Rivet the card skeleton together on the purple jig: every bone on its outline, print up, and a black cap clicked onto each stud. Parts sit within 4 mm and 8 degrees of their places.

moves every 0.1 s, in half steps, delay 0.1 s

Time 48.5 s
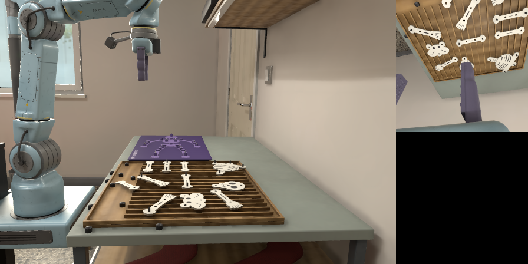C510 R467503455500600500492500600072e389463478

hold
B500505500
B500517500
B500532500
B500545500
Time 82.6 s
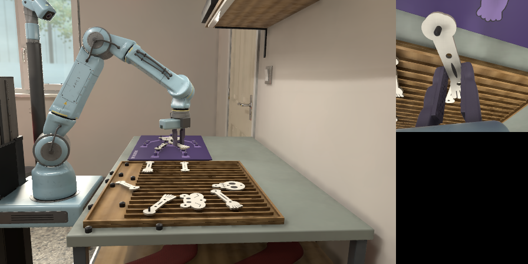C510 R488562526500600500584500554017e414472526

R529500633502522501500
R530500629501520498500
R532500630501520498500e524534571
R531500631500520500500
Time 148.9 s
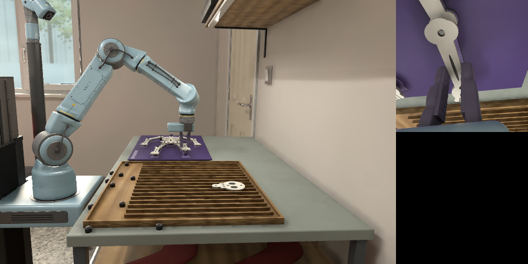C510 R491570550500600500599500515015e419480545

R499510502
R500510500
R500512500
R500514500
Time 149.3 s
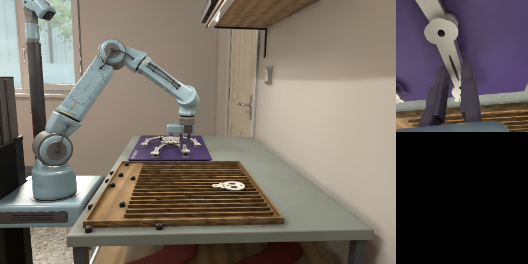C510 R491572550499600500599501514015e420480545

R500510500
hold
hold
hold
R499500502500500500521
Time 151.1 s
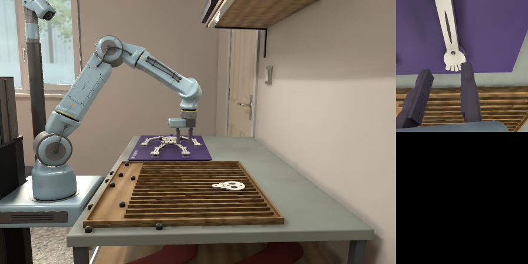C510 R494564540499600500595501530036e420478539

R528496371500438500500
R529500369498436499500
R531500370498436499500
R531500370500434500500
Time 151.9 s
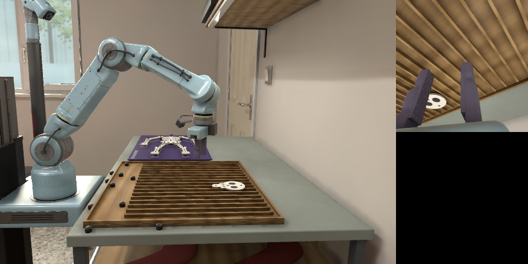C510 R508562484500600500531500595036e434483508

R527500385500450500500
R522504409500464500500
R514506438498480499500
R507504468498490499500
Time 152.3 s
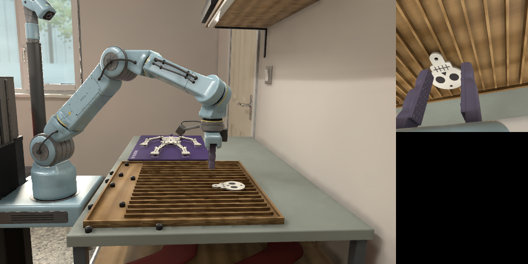C510 R513562460500600500496500600036e441491493

hold
R501500498
hold
R500500500500500500513
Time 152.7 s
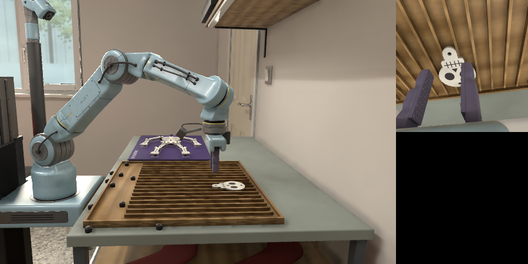C510 R514563456500600500491500600036e442493490

hold
hold
hold
R502502501
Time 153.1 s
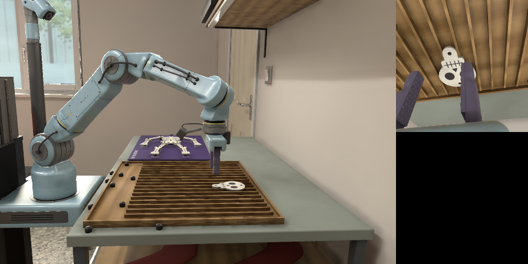C510 R514563456500600500491500600049e442493490

R510514503
R522528504
R526538502
R520538500
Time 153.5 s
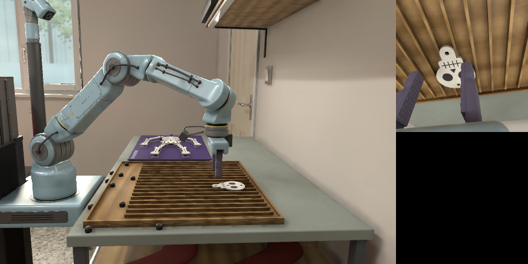C510 R516566456500600500491500600049e444496490

R512534501
R506528502
R502518501
R500512500
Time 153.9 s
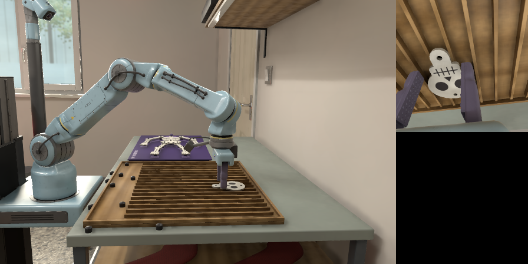C510 R519573456500600500491500600049e447500489

hold
hold
hold
R500500500500500500485
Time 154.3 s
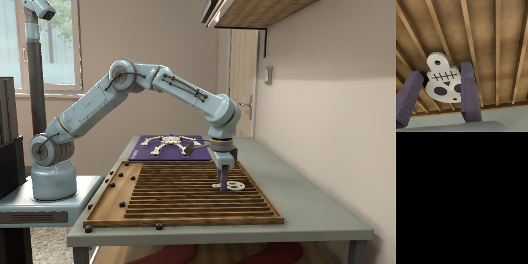C510 R519575457500600500491500600049e448500489

hold
hold
hold
R500494500
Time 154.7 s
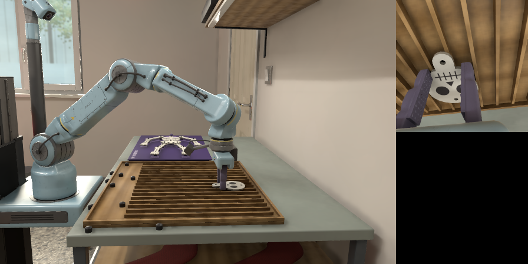C510 R519575457500600500491500600037e448500489

R499480502500500500496
R494464511500498500500
R488452536500492500500e481470528
R479450567500484500500
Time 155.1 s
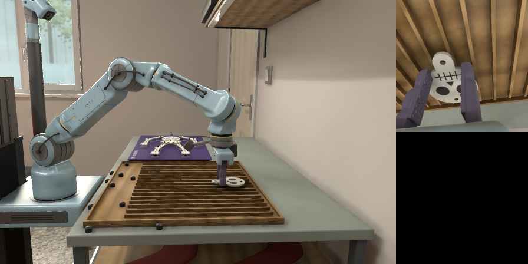C510 R519571457500600500491500600037e446498490

R469460600500476500500
R462476619500472500500
R457490628499470502500
R457498628499468502500
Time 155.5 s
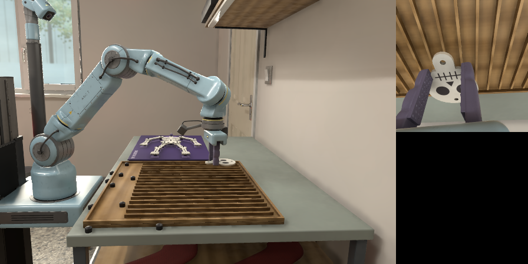C510 R513563477501600500475500597037e438487501

R459500627502466501500
R459500627502464501500
R460500625500464500500
R461500627500464500500
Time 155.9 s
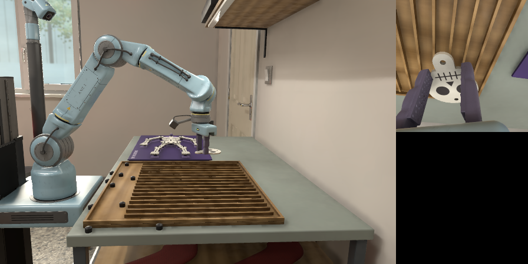C510 R503562504500600500452500587037e428479512

R459498630500464500500
R459500627500464500500
R460500625500464500500
R460500625502464501500
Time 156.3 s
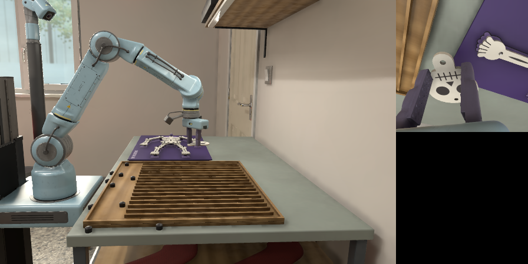C510 R494562532500600499430501571037e421475520

R459500627502462501500
R459500627500462500500
R460500628500464500500
R460500628500464500500
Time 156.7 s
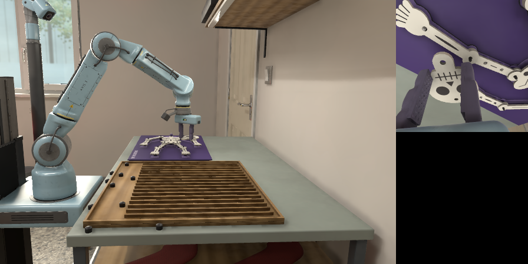C510 R486562559500600500413500549037e418475528

R460500625500466500500
R459500627502466501500
R459500627502466501500
R459502627500468500500
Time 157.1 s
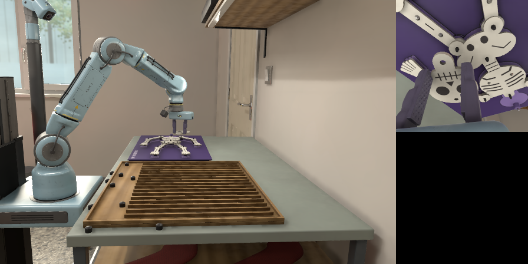C510 R476562587500600500403500524037e419477539

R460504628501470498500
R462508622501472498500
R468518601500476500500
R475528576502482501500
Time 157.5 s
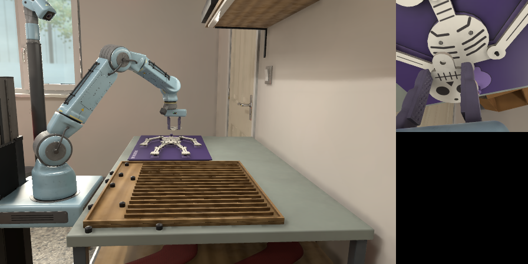C510 R468563614500600500400500501037e421484552

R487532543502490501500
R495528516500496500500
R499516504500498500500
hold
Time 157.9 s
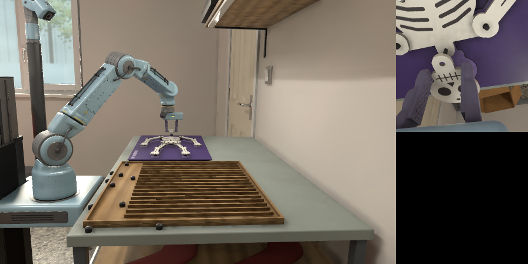C510 R464569625500600500400500492036e423489560

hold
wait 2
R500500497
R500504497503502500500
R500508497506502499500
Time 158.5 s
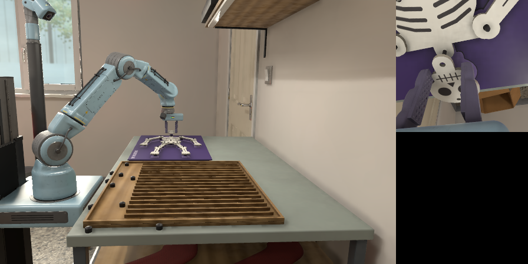C510 R464570625500600500400500492036e423490560

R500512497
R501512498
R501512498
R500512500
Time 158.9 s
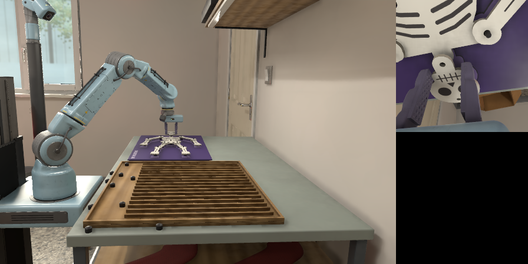C510 R464572625500600502400500492036e424489559

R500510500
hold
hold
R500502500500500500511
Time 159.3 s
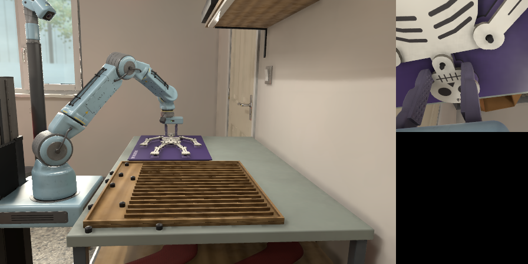C510 R464574625500600502400500493036e424490559

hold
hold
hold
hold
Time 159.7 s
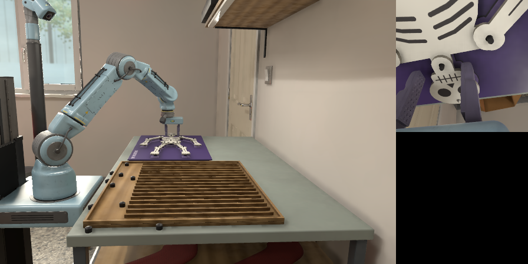C510 R464574625500600502400500493047e424490559

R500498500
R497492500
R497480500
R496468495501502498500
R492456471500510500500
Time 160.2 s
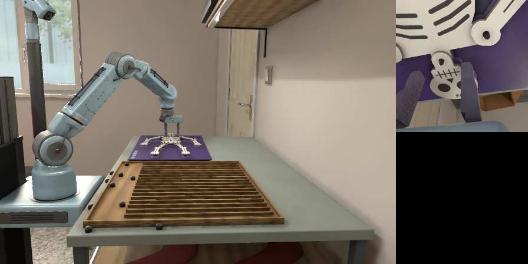C510 R463571625500600503400501493047e424489559

R486450442500518500500
R479460409500526500500
R473476384499532502500
R471490370499538502500
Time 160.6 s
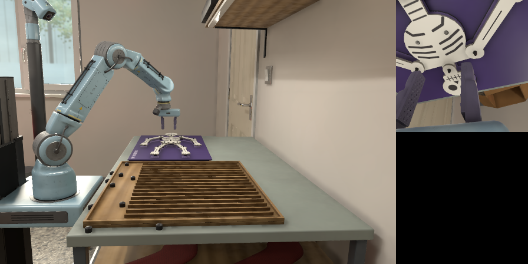C510 R460562610501600503400501508047e417480550

R468498370499540502500
R468500367499542502500
R470500371497542500500
R470502371497544500500
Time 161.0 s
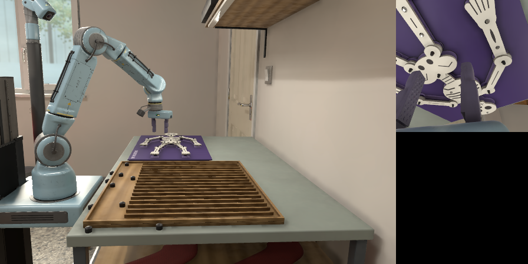C510 R454561582501600502407500537047e404469533

R468502370499544502500
R471500370499544502500
R471500370499544502500
R470500371499542502500
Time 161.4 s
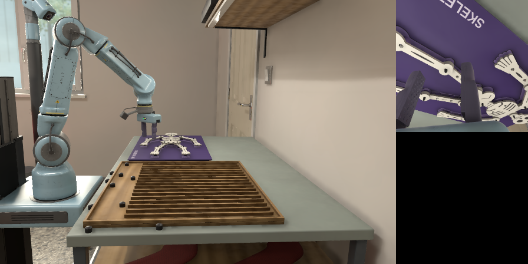C510 R447562554501600501425500566047e389464522

R470500371499542502500
R470500371499540502500
R470500371499538502500
R472502381497534500500
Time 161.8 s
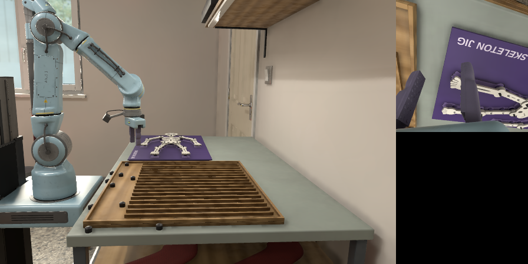C510 R441562526500600501448499586047e376463514

R477504392497528500500
R483510419499518502500
R489516449499510502500
R497512478
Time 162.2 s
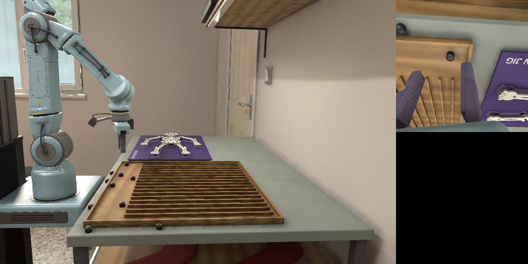C510 R436563505500600501465499594047e370463512

R500504493
hold
R500500500500502500500
hold
hold
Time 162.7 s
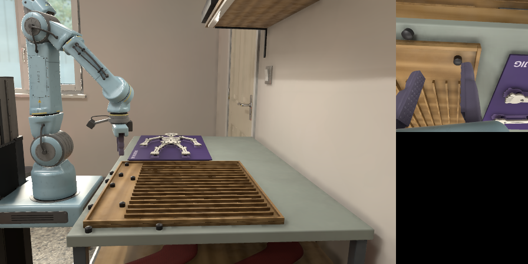C510 R436564504500600500466500594047e371463511

R513516502500500500479
R525532507
R527540508
R518536506
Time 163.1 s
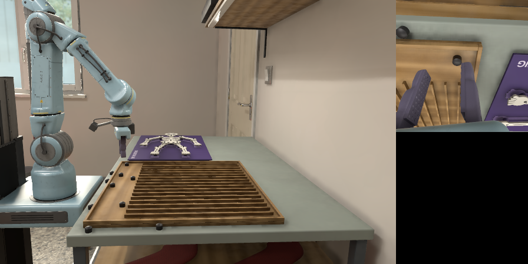C510 R438568504500600500466500594034e377463512

R509530504
R504524501
R502518501
R500512500
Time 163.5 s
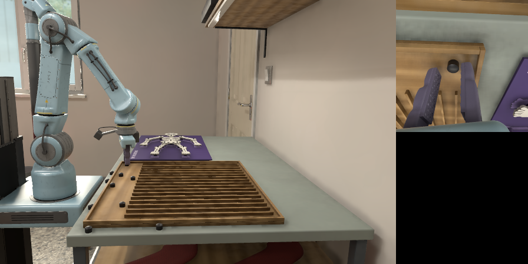C510 R441574505500600500466500594026e385463512

R500506500
hold
hold
hold
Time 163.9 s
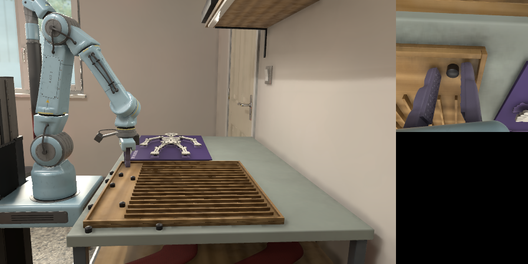C510 R441576505500600500466500594026e387464512

R500500500500500500474
hold
hold
hold
hold
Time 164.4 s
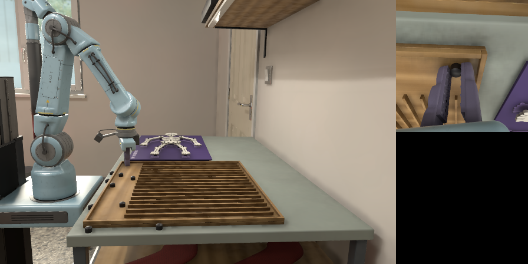C510 R441576505500600500466500594013e387464512

hold
R500492500
R500476500
R502458514
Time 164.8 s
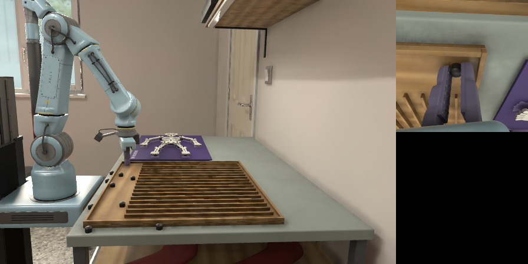C510 R441575505500600500467500594013e386463512

R509444537
R517446571
R525460602
R529476623500498500500
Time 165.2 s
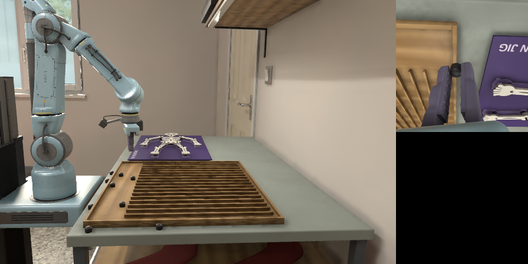C510 R444564516500600500467500594012e379463513

R532488630
R531496631
R532500630
R532502633
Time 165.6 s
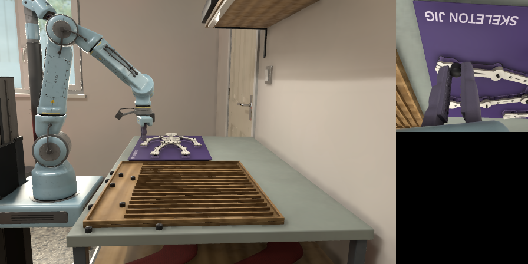C510 R450561544500600499466500594012e386463518

R534502634
R534502634e560522563
R532500633
R531502631
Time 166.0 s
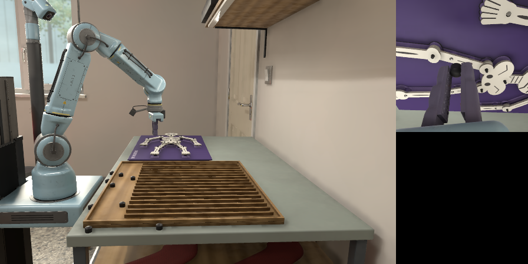C510 R457561573500600500466500594012e399467529

R532500630
R534500634
R532500633
R529506620
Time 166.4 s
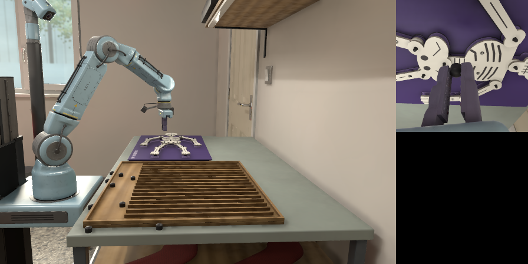C510 R463561602500600500466500594012e411475545

R526510605
R520518576
R512524544
R505522519
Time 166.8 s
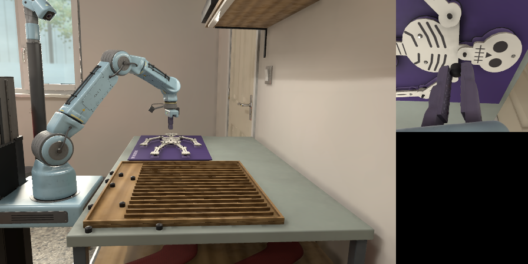C510 R468564622500600500466500594012e419487560

R504510505
hold
R501500498
hold
R500506500
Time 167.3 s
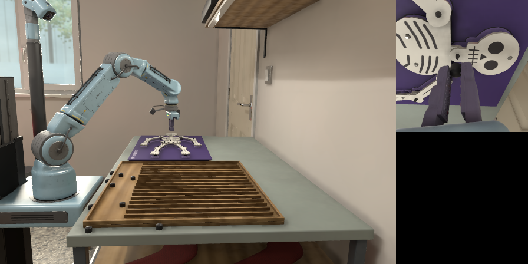C510 R468566623500600500466500594012e420489562

R500514500
R500518500
R500518500
R500516500
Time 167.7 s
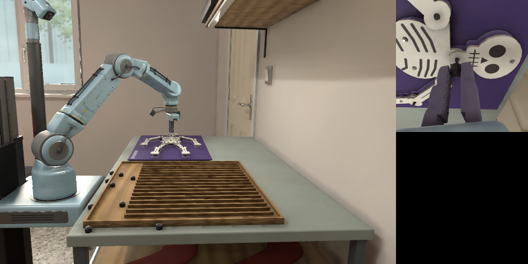C510 R468569624500600500466500594012e421489563

R500514500
R500514500
R500518500
R500520500
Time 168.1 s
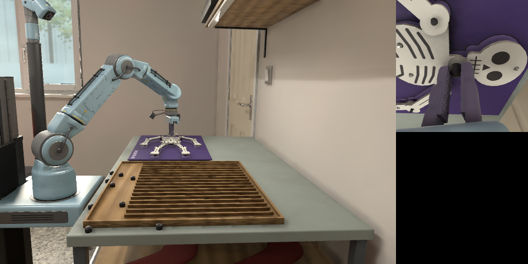C510 R468572623500600500466500594012e422490563

R500526500
R500528500
hold
R501522498
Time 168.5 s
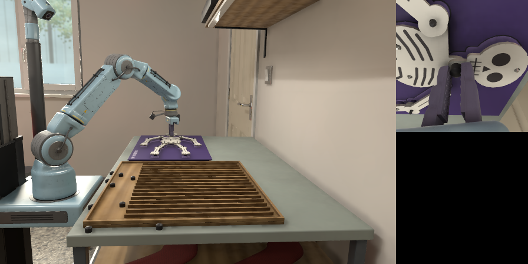C510 R468573624501600500466500594013e422490563

R501508498
R501500498
hold
hold
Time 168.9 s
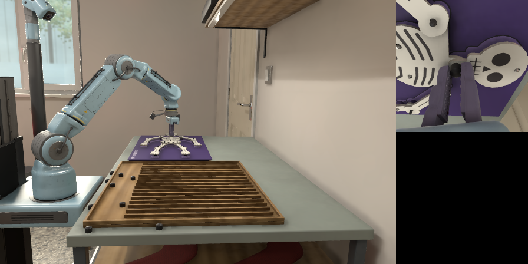C510 R468573624500600500466500594012e422491563

hold
R500500500500500500515
hold
hold
hold
